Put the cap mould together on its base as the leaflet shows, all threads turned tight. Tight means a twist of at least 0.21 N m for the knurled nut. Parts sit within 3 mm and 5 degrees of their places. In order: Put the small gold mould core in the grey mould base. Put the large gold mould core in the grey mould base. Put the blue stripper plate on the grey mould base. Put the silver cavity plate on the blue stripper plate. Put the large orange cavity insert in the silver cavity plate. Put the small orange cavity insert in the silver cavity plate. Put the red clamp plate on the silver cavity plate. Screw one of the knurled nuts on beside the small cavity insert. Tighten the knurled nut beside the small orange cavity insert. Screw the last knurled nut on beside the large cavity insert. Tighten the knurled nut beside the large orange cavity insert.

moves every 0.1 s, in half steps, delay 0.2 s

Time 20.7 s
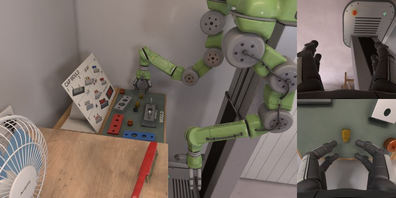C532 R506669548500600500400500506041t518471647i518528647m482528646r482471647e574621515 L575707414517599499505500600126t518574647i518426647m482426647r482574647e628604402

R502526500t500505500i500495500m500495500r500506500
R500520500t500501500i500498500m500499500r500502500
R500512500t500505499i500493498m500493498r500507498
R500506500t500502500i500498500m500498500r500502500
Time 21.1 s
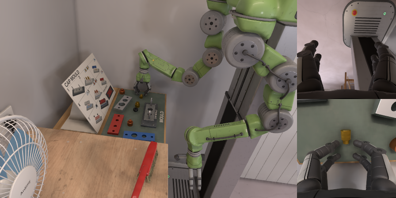C532 R506675548501600500401501511029t518478647i518523647m482523646r482478647e575622515 L575707414517599499505500600126t518574647i518426647m482426647r482574647e628604402

R502502498t500503499i500495499m500496499r500505499
Rt500506498i500490497m500491498r500510497
Rt500500501i500501501m500501501r500499501
Rt500500501i500501501m500501501r500500501
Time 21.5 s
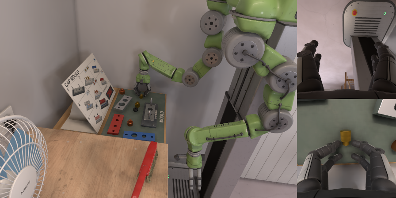C532 R506676548500600500401500511022t518481646i518518646m482519646r482482646e575623515 L575707414517599499505500600126t518574647i518426647m482426647r482574647e628604402

Rt500502502i500499502m500499502r500501502
Rt500504500
Rt500505500i500495500m500496500r500505500
Rt500506500i500494500m500494500r500506500
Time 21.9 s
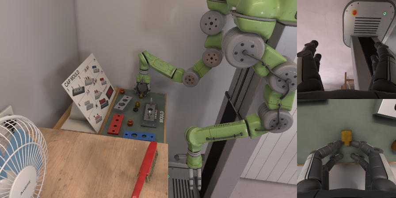C532 R506676548500600500401500511017t518483647i518516647m482517647r482485647e575623515 L575707414517599499505500600126t518574647i518426647m482426647r482574647e628604402

Rt500501500i500499500r500505500
Rm500495500r500505500
Rm500494500r500505500
Ri500499499m500494500
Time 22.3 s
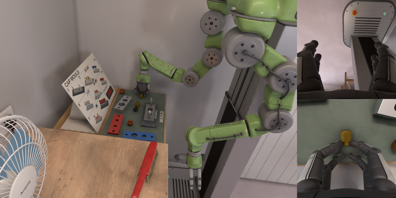C532 R506676548500600500401500511014t518485648i518515648m482511647r482491647e575623515 L575707414517599499505500600126t518574647i518426647m482426647r482574647e628604402

Rt500503499i500496499m500498499r500502499
Rt500506498i500491497m500495497r500506497
hold
Rt500506498
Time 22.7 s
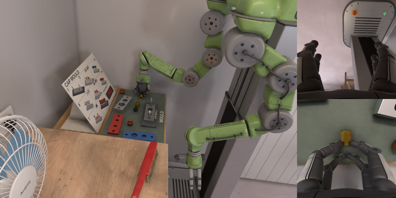C532 R506676548500600500401500511013t518485647i518514647m482507647r482494647e575623515 L575707414517599499505500600126t518574647i518426647m482426647r482574647e628604402

Rm500495498
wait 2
R500496498
R501492496
R499488492
R500486490
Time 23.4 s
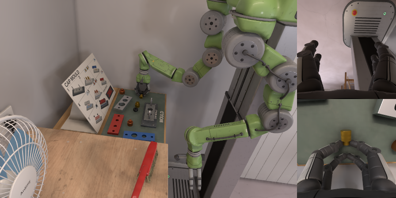C532 R506676548500600500401500511012t518486647i518514647m482507646r482494646e575623515 L575707414517599499505500600126t518574647i518426647m482426647r482574647e628604402

R498484488
R499484484504500501500
R499488482508500499500
R499490480512500500500
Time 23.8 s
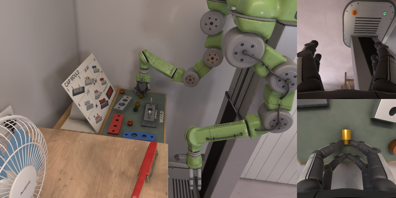C532 R506673546500600500401500511012t518486647i518514647m482507646r482494646e575622514 L575707414517599499505500600126t518574647i518426647m482426647r482574647e628604402

R497490479512500498500
R497492479512500498500
R497496481514500498500
R499500484514500498500
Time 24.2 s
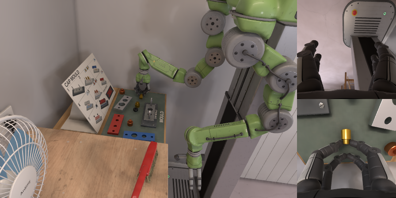C532 R506671542501600508401500511012t518486647i518514647m482507646r482494646e577622513 L575707414517599499505500600126t518574647i518426647m482426647r482574647e628604402

R498502486510500500500
R500502488508500499500
hold
hold
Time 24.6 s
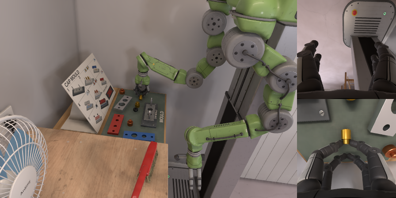C532 R505671539502598518401500511012t518486647i518514647m482507646r482494646e578623512 L575707414517599499505500600126t518574647i518426647m482426647r482574647e628604402

R500498498500500500500
hold
hold
R500500498512500498500
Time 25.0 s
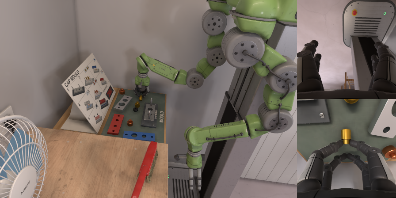C532 R505671538502598520401500511012t518486647i518514647m482507646r482494646e578623511 L575707414517599499505500600126t518574647i518426647m482426647r482574647e628604402

R501498496527500496500
R499498494529500497500
R499498494525500498500
R499498494514500500500
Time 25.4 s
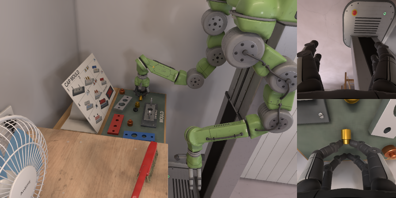C532 R505671538504595530401500511012t518486647i518514647m482507646r482494646e579623511 L575707414517599499505500600126t518574647i518426647m482426647r482574647e628604402

R501498494
R501498492
R500498488
R498500488496500499500
